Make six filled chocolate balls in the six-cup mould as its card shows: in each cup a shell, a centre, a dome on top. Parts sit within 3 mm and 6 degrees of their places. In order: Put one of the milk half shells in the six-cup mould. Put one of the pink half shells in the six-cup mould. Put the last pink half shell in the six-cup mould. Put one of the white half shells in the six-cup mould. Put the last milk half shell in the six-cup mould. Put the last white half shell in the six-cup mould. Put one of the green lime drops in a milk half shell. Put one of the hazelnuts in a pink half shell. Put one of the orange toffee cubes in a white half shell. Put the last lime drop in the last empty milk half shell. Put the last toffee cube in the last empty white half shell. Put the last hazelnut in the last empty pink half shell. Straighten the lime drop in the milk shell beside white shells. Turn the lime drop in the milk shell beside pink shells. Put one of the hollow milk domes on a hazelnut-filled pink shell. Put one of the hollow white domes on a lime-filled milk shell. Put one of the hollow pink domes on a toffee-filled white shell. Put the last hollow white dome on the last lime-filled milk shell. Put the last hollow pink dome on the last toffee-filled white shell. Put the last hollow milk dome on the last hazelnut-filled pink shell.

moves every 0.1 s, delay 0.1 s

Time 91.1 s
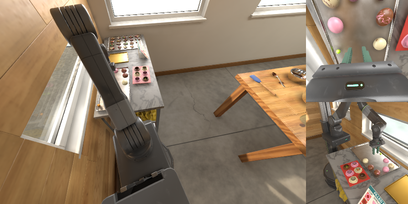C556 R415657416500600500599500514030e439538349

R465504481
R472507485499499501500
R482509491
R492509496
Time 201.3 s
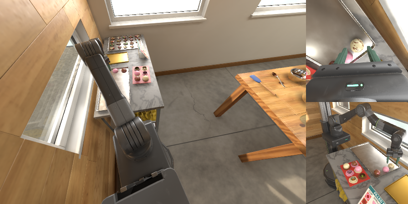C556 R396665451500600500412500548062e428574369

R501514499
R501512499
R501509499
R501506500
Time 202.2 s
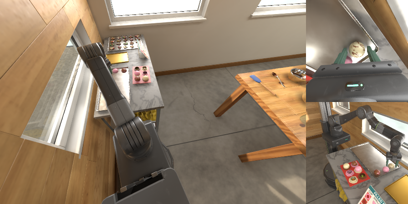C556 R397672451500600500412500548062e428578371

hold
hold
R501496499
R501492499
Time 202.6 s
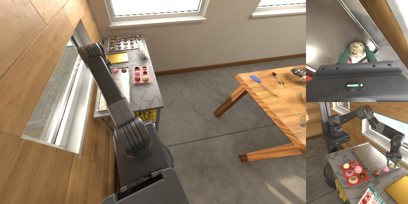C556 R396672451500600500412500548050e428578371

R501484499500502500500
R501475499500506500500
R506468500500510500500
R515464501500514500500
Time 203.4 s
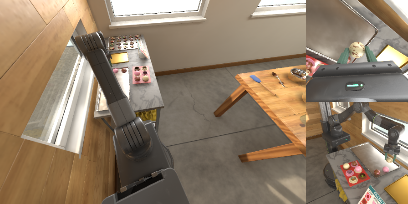C556 R407653452500600500428500570050e435564368

R546498505500517500500
R546499505500517500500
R546500504500516500500
R546499505500516500500
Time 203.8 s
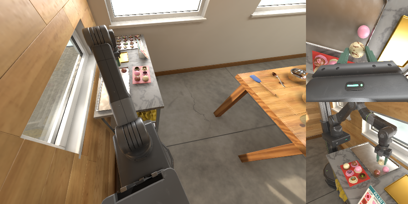C556 R427651454500600500449500586050e445559370

R546499504500517499500
R546499504500517499500
R544500504500517500500
R540501504500517500500
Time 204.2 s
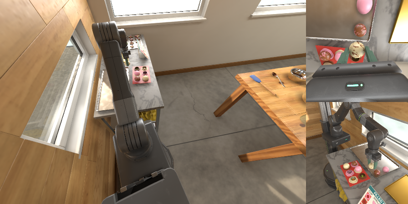C556 R447651457500600500473500596050e455556372

R533503503500515500500
R526506502500511500500
R517507501500507499500
R508508500
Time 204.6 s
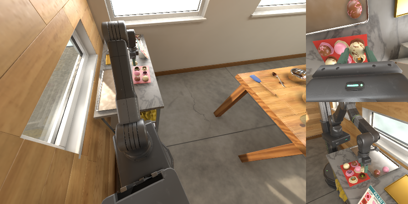C556 R462653459499600500495500600050e463556374

R502506499
hold
hold
R499499499
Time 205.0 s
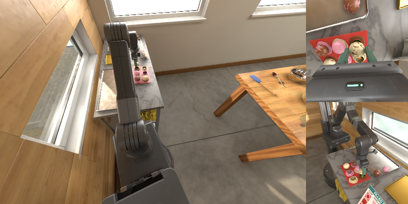C556 R464656459500600500497500600050e464557375

hold
hold
hold
R499499499
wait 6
R500504498
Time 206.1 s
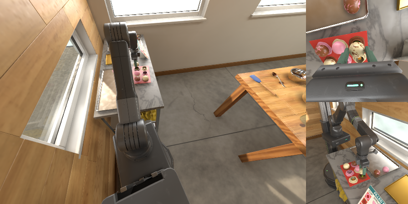C556 R464656459500600500497500600050e464558375

R500509498
R499513499
R499514499
R500513499
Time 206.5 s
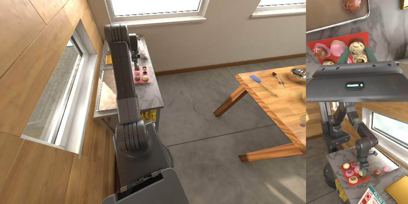C556 R464661459500600500497500600050e463559376

R500511499
R500508499
R500505499
hold
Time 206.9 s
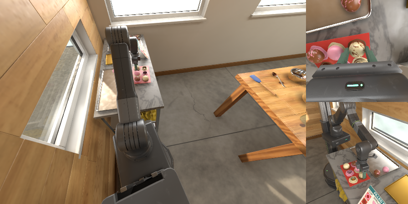C556 R464665459500600500497500600050e463562377

hold
hold
R500499499500500500512
hold
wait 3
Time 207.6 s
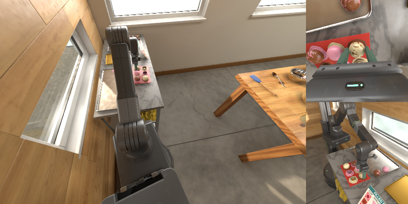C556 R464666459500600500497500600056e463562377

hold
R500497499
R500494499
R499489499500502500500
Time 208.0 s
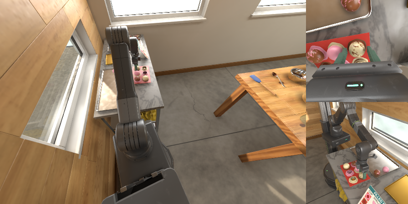C556 R464665459500600500497500600062e463562377

R499484499500506500500
R494481499500511500500
R484480498500515500500
R474484497500517500500
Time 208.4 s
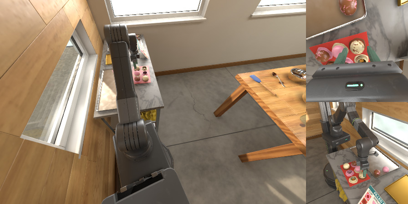C556 R462658459500600500509500600062e463559376

R467490496500517500500
R464495497500518500500
R463498497500518500500
R463499496500518500500
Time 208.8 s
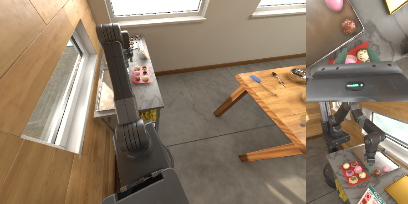C556 R448655458500600500536500593062e456558373

R463499496500518500500
R463499497501517501500
R463499497500517501500
R464500497500518500500
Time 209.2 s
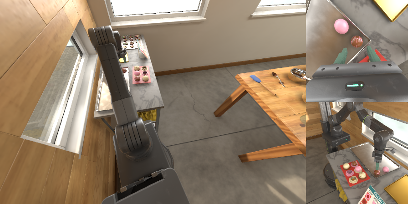C556 R431655457500600500559500580062e448560372

R466502497500518500500
R470504497500518500500
R475507497500518500500
R481509498500515500500
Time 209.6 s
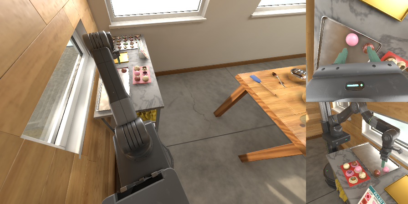C556 R417656456500600500579500561062e440565371

R488510499500512501500
R494510499500508501500
R498507499
R500504499
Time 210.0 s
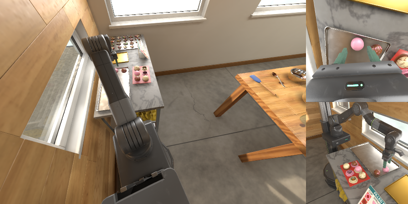C556 R412661455500600500588500547062e437569372

hold
hold
R501499499
hold
hold
hold
R501499499
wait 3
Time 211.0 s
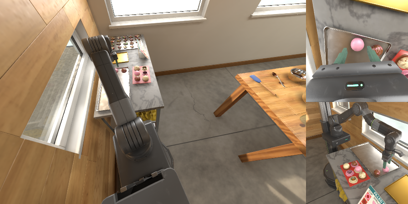C556 R412662455500600500588500548062e437570372

R501504499
R502510500
R502514500
R500515500
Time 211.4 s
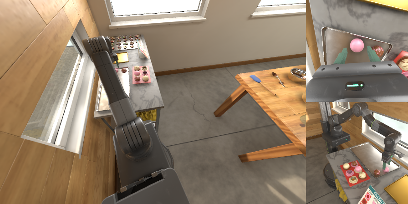C556 R413665456500600499588500548062e437571373

R500514499
R500512498
R501509499
R501506499
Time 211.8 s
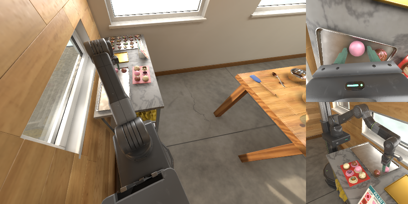C556 R413671455500600500588501548062e436574374

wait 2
R500499499
hold
R500499499501500500486
hold
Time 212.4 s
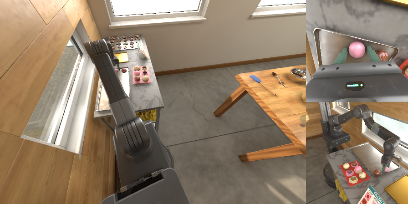C556 R413672455500600500588500548062e436575374

R500499499500500500500
R501499500
hold
hold
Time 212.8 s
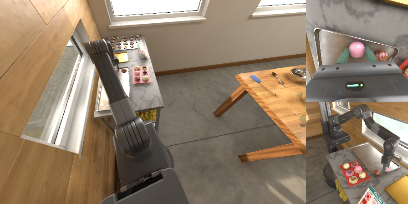C556 R413672456500600500588500548050e436575374

R500498499
R500493499500500500497
R500486499
R502475499
R505466499
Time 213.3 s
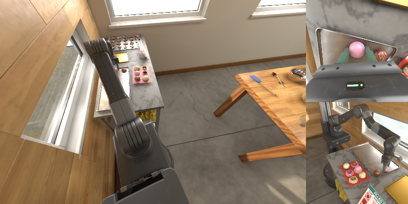C556 R413669456500600500588500548050e436573373

R517462500
R530465502
R542476503
R548488503
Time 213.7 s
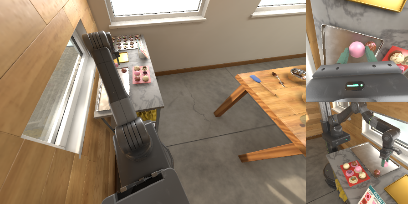C556 R420654456500600500588500548050e441564371

R551495503
R552498503
R552499503
R551499503
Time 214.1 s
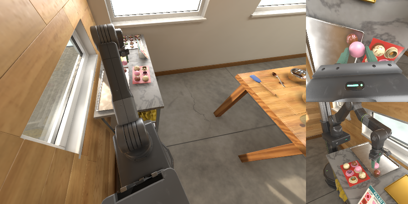C556 R441651458500600500588500548050e453558372

R551500503
R551500503
R549500503
R545500502
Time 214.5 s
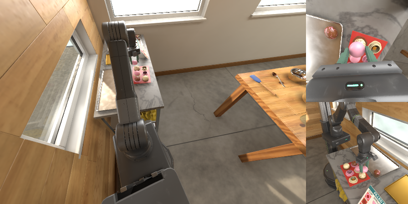C556 R464652460499600500588501548050e464556374

R537503502
R528506501
R516508500
R506508499
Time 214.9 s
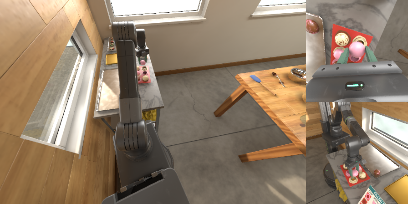C556 R481653461499600500588501548050e473557376

R500505499
hold
hold
hold
hold
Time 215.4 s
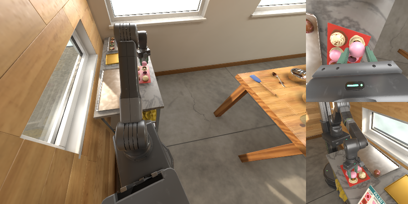C556 R482656461500600500588500548050e473559377

R499499499
R498499499
hold
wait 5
R501504498
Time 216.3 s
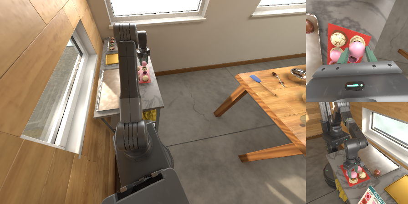C556 R482656461500600500588500548050e473559377

R501509497
R501512497
R500513498
R500513499
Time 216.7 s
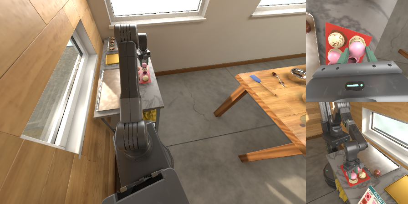C556 R482660460500600500588500548050e473560378

R499512499
R500508499
R500505499
hold
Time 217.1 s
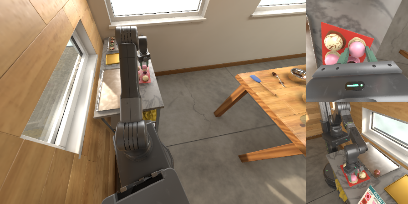C556 R482665460500600500588500548050e473562379

hold
hold
R499499498500500500512
hold
hold
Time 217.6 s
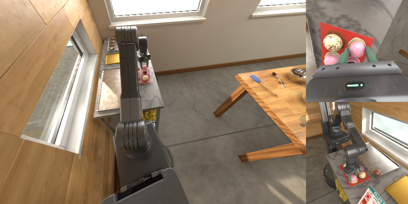C556 R482666460500600500588500548050e473563379

hold
hold
hold
R500496499
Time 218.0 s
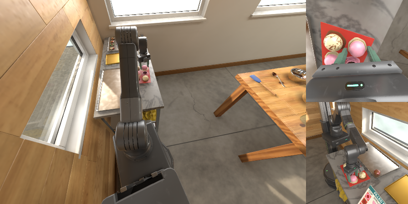C556 R482666460500600500588500548062e473563379

R500491499
R497483499
R491475499
R478476498
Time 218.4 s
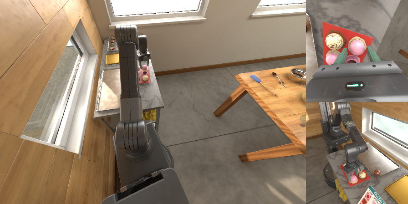C556 R482662460500600500588500548062e473561378

R463484496
R453492495
R450496495
R450498496
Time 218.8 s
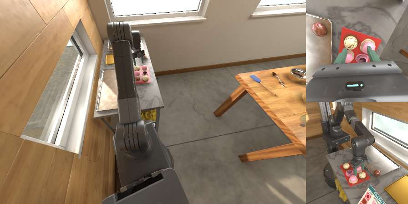C556 R468655459500600500588500548062e466557375

R450500496
R452501495
R455503496
R463507497
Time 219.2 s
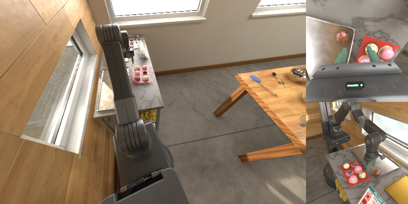C556 R446655458500600500588500548062e454559373

R472511497
R483513497
R493511499
R500507500
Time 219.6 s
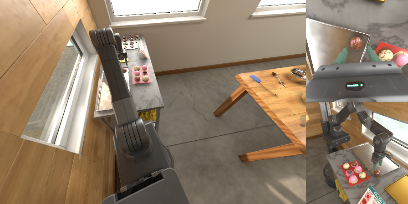C556 R433660457500600500588500548062e448563373

hold
hold
R500499499
hold
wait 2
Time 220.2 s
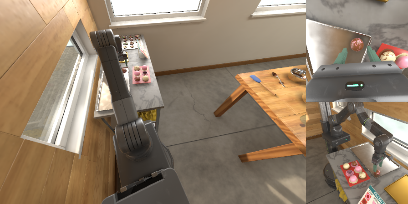C556 R433662457500600500588500548062e447564374

R501499499
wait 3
R500505499
R500511500
R500515500
R501515499
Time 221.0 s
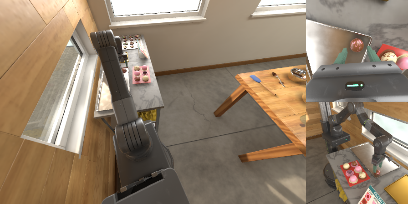C556 R433664457500600500588500548062e447566375

R501512498
R500507499
hold
R500500499
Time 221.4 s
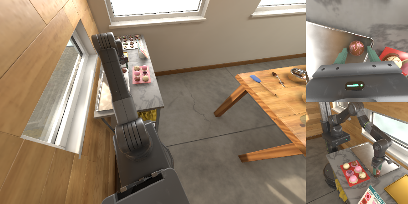C556 R433670457500600500588500548062e447568376

hold
hold
R500499499500500500497
hold
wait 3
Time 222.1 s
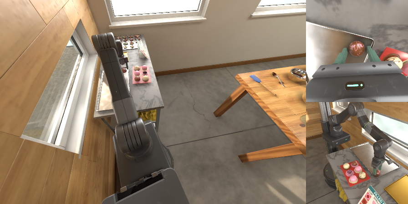C556 R433670457500600500588500548059e447568376

R501499499500500500497
hold
R500499499501500500497
hold
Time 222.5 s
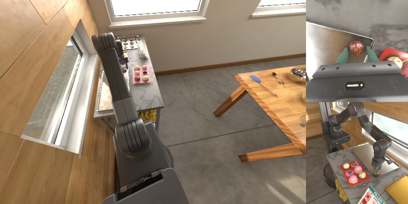C556 R433670457500600500588500548053e447568376

R500499499500500500497
hold
R501499499500500500497
hold
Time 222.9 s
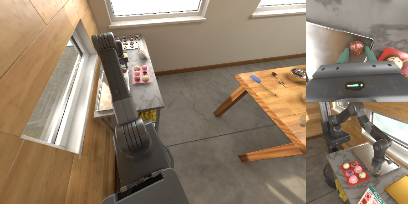C556 R433670457500600500588500548048e447568376

R500499499500500500497
hold
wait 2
R499500499
R497500499
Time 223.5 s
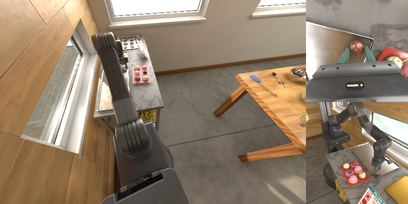C556 R433670457500600500588500548046e447568376

R495500499
R494500499
R494500499
R496500499
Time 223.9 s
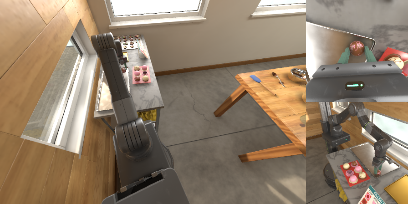C556 R431670457500600500588500548046e446569376

hold
hold
R500500499500500500514
hold
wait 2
